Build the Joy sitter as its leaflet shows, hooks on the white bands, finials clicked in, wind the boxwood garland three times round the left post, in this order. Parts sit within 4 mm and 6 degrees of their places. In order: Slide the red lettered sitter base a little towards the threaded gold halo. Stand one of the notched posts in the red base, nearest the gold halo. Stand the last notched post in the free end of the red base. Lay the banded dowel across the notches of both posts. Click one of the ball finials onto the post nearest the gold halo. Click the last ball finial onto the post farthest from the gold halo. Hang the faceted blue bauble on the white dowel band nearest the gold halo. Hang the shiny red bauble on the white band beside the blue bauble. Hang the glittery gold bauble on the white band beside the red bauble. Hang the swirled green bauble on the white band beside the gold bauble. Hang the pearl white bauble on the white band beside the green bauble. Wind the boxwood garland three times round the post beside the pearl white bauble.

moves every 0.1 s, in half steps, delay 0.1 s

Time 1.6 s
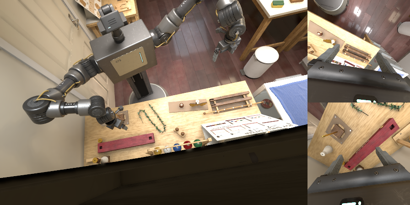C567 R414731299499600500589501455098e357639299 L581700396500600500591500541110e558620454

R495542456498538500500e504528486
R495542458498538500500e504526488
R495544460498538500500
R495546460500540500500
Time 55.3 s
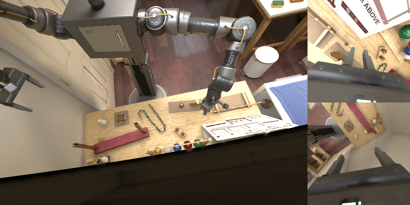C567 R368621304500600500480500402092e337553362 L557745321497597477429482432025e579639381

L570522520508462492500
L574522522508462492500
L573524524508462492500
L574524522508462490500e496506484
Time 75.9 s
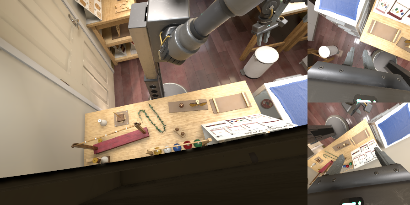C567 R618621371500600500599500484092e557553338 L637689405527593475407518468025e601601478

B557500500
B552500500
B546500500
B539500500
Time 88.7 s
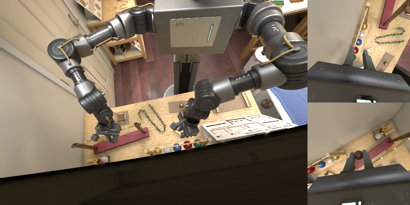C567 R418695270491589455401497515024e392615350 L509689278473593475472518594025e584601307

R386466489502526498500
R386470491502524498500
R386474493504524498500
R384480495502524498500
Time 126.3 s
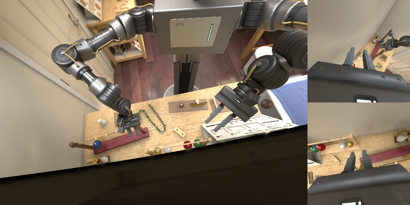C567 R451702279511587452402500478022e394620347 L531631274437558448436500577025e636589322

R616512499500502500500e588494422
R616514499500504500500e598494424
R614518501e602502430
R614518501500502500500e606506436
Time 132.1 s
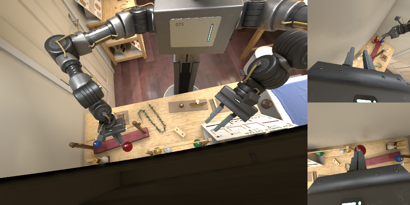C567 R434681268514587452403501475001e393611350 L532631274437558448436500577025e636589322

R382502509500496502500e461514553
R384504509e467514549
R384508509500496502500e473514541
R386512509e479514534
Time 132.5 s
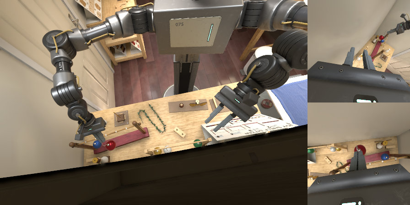C567 R410682270514587453404501472001e385613361 L531632274437558448436500577025e636589321

R386518509498498500500e483514526
R406540510498498500500
R440572507
R472592505
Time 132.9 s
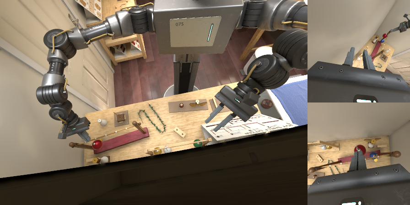C567 R390688272515587452405500470001e381617366 L531631274437558448436500577025e636589321

R490586502500500502500
R498560500
R502528500500500500500
hold
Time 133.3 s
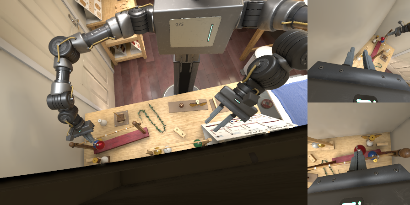C567 R387703272515587453405500470001e381624365 L531631274437558448436500577025e636589321

R502498502
hold
R500502502
R498516512
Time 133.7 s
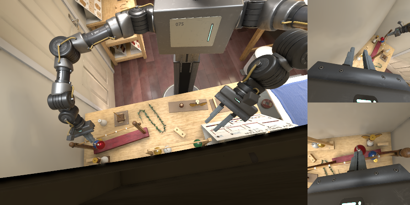C567 R387703272515587453405500470001e381625365 L531631274437558448436500577025e636589321

R493530524
R489534534500498500500
R489526536
R491524532
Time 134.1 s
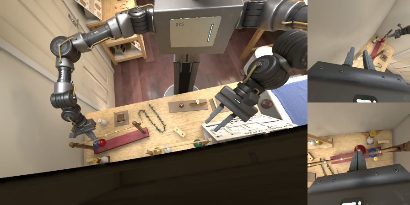C567 R386709277515587453405500469001e379627368 L531631274437558448436500577025e636589321

R495524522
R498528512
R498528504
R500518500
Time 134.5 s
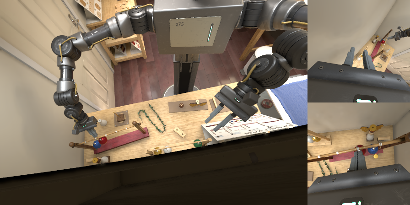C567 R385714281516587453405500469001e378630372 L531631274437558448436500577025e636589321

R500508500
hold
hold
hold
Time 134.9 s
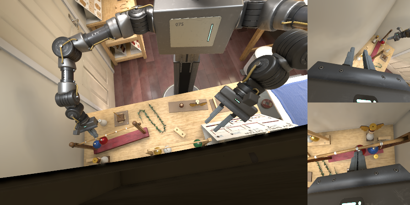C567 R385716281516587453405500469001e378631371 L531631274437558448436500577025e636589321

R502500500500500500521
hold
hold
hold
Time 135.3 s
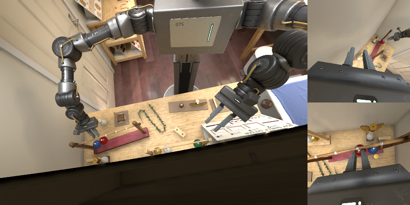C567 R385716281516587453405500469022e378631371 L531631274437558448436500577025e636589321

R500498502
hold
hold
hold
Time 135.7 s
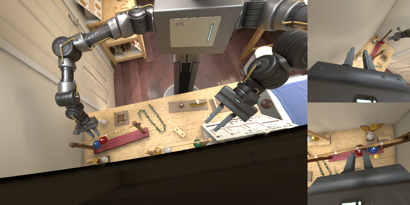C567 R385716281516587453405500469022e378631372 L531631274437558448436500577025e636589321

R498492504
R496478512
R494468516
R496468518
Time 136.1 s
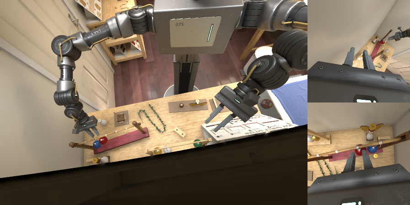C567 R384713282516587453405500469022e377630373 L531631274437558448436500577025e636589321

R498476514
hold
hold
hold
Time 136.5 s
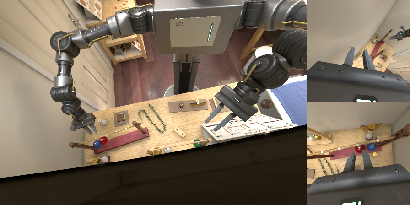C567 R384709285515587453405500469022e376628377 L531631274437558448436500577025e636589321

R500500500
R504496502
R530484503500502500500
R560472501498504500500e500484504
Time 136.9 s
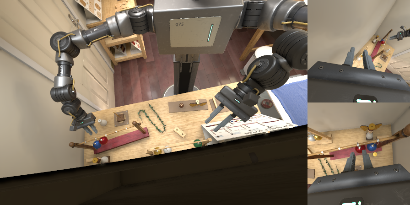C567 R384709285515587453405500469022e376628377 L531631274437558448436500577025e636589321

R588472498498504498500
R604478492498504498500
R612488489500504498500
R612492489500504498500
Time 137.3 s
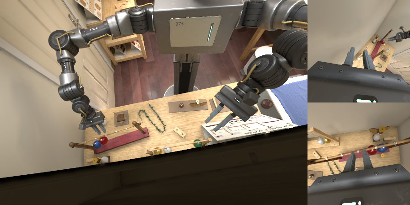C567 R402704284515586451404501472022e376626376 L531631274437558448436500577025e636589321

R614496489500504498500
R612500489500506500500e529490439
R612502489500506500500e538488429
R612504487500504500500e546486423
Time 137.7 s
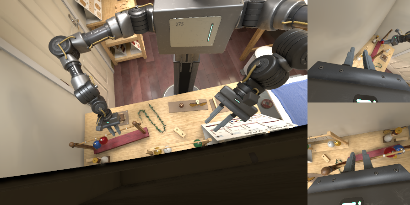C567 R425703281513586451403501476022e381625366 L531631274437558448436500577025e636588321

R610510485500504500500
R610512483500504500500
R610518483502506500500
R608524481502506502500
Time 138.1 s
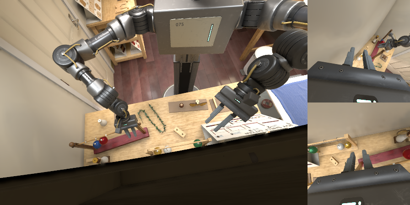C567 R447705278512586450402501479022e391623350 L532631274437558448436500577025e636589322

R603534476502506502500
R593540472500504502500e586516426
R571548470e571524444
R545546471500502500500
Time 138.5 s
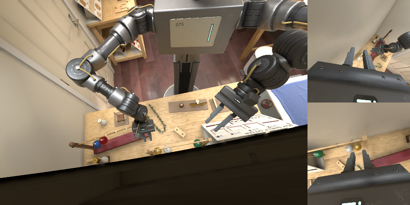C567 R467713273509587451402500482022e408626333 L532631274437558448436500577025e636589322

R518532482
R504512494500500500500
hold
hold
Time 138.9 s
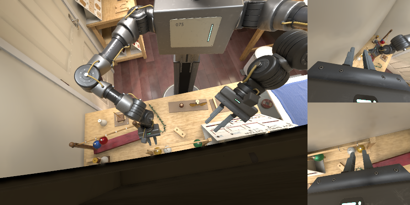C567 R471718270508587451401500483022e415630328 L531631274437558448436500577025e636589321

hold
R502518490
R502536480
R503544476
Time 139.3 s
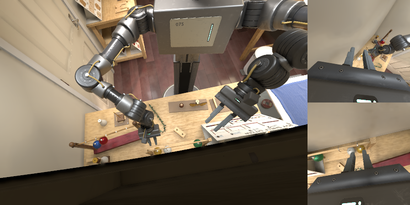C567 R471720269508587451401500483022e415631327 L532631274437558448436500577025e636589321

R503536478
R502520488
hold
hold
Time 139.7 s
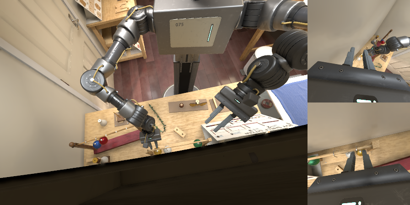C567 R472726265508587451401500483022e418636326 L531631274437558448436500577025e636589322

hold
R500500500
R500500500500500500478
hold
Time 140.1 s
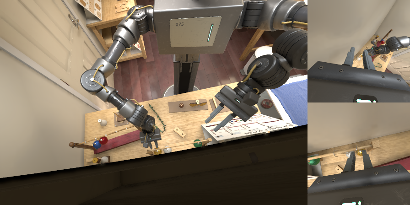C567 R472726265508587451401500483022e418636326 L531631274437558448436500577025e636589322

hold
hold
R500500500
hold
hold
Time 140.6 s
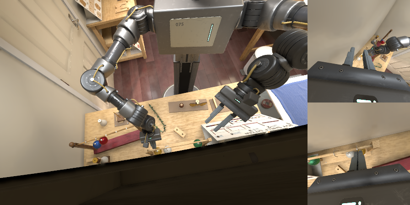C567 R472726265508587451401500483001e418636326 L532631274437558448436500577025e636589322

hold
R500488500
R500470496
R502456484
R507456466
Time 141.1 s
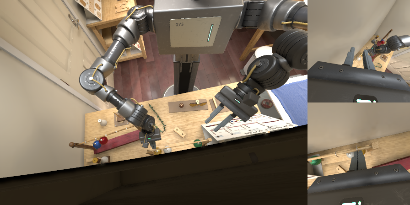C567 R472723264508587451401500483001e418634326 L531631274437558448436500577025e636589322

R509444456
R509420458
R505398472
R502386488e502426506
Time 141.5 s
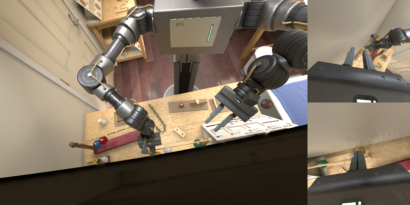C567 R473709256509587451401500483001e421628324 L532632274437558448436500577025e636589322

R500384498e502422510
R500382500e502420514
R486392504
R460404509
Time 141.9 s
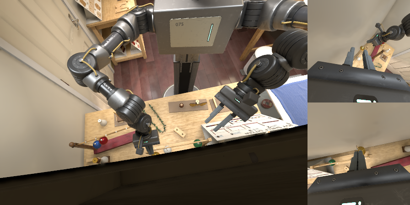C567 R473686256509587451401500483001e421612326 L531631274437558448436500577025e636589321

R430420516500498500500
R411440524500494500500
R397456530502492498500
R391468531502492498500
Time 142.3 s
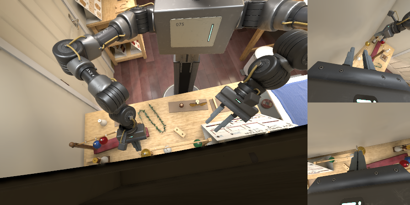C567 R456670260510587451402500480001e408603338 L532631274437558448436500577025e636589321

R393478531500494500500
R393484531500494500500
R393490531500494500500e440504569
R389496531500494500500
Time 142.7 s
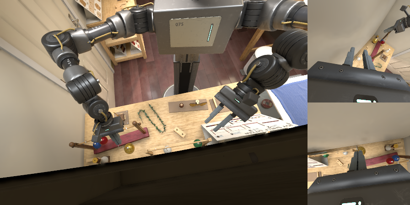C567 R437667266513587452403501476001e397604348 L531631274437558448436500577025e636589321

R391502533500494500500
R391508533500494500500
R395520532500494502500
R401536530500496502500
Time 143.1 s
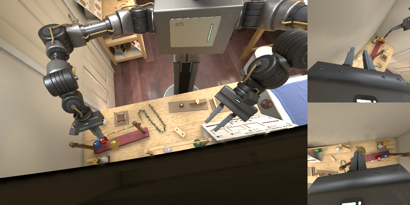C567 R415667273515587452404501472001e386607362 L531631274437558448436500577025e636589322

R425562524
R462588513
R490608504e490544504
R502614500e494542498
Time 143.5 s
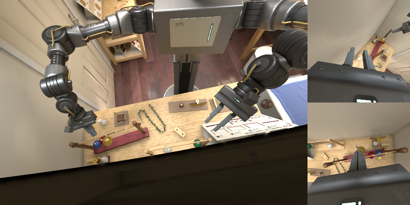C567 R402681277515587453405500470001e380615370 L531631274437558448436500577025e636589322

R502604500e498540492
R502588502498498500500e500534492
R500560502e498526498
R500528502
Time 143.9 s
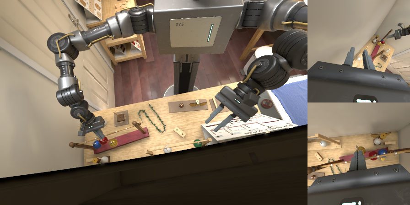C567 R403702277515587453405500470001e380623368 L532631274437558448436500577025e636589321

hold
hold
hold
hold
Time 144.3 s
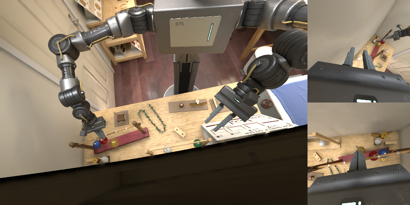C567 R403703277515587452405500470001e380625368 L531631274437558448436500577025e636588321

hold
R496516512
R491532526
R489536536
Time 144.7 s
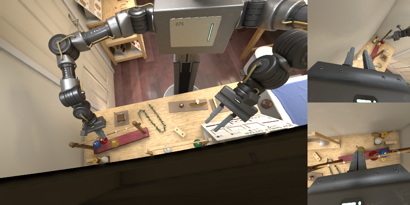C567 R402705278515587452405500470001e379625368 L532631274437558448436500577025e636588321

R489526536
R489524530
R493526522
R498528512
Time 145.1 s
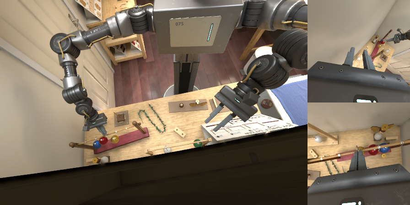C567 R400711284515587452405500470001e377628374 L531631274437558448436500577025e636588321

R500528504
R500518502
hold
hold
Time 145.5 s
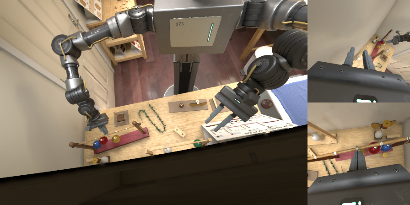C567 R400716285515587452405500470001e377630374 L531631274437558448436500577025e636589321

R500498500
hold
R500500500500500500521
R500500500
hold
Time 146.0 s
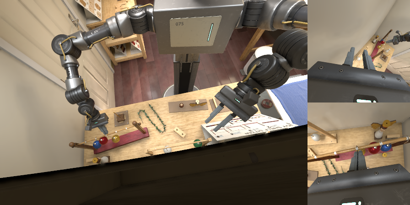C567 R400716286515587452405500470001e377630374 L531631274437558448436500577025e636588321

hold
hold
hold
hold
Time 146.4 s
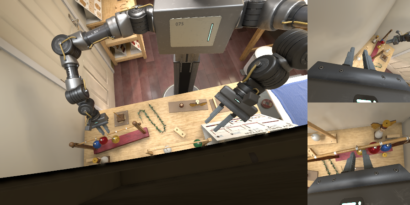C567 R400716286515587452405500470022e377630374 L531631274437558448436500577025e636588321

hold
R500492504
R498478512
R494468518
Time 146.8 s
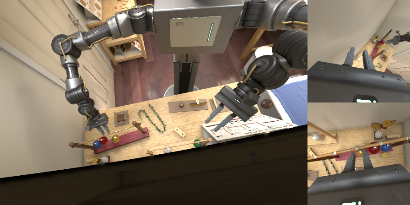C567 R400715286515587452405500470022e377630375 L531631274437558448436500577025e636588321

R494468518
R498476514
hold
R500498500
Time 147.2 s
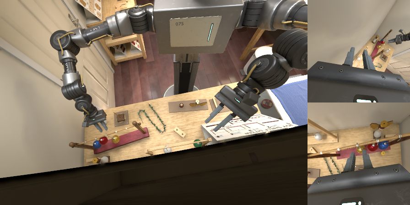C567 R399709289515586452405500470022e375628379 L531631274437558448436500577025e636589321

hold
hold
hold
hold
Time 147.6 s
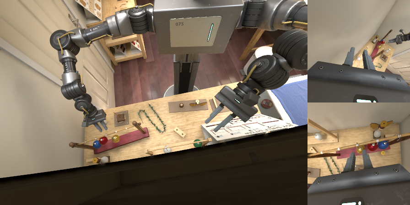C567 R399709289515587452405500470022e375628379 L531631274437558448436500577025e636589321

hold
hold
R516470510502498500500
R534440519502494500500
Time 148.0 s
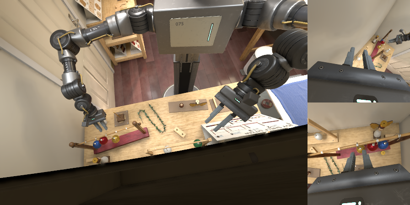C567 R399709289515587452405500470022e375628379 L531631274437558448436500577025e636588321

R564428520502492500500
R588434514502490500500e506468486
R606446505502488500500e515466464
R612456497502488500500e521466450
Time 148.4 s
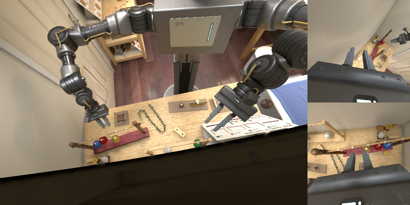C567 R410697292518587454406500465022e375624380 L531631274437558448436500577025e636589321

R612468495502490500500
R614472495502490498500
R616478497500492498500
R616482497500494498500
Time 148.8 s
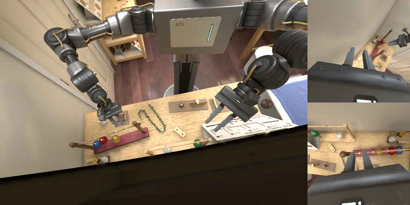C567 R433690292521587456409501458022e380618369 L532631274437558448436500577025e636589321

R616486497500494498500e550470425
R618492495498496498500
R618498495
R618502497498500498500
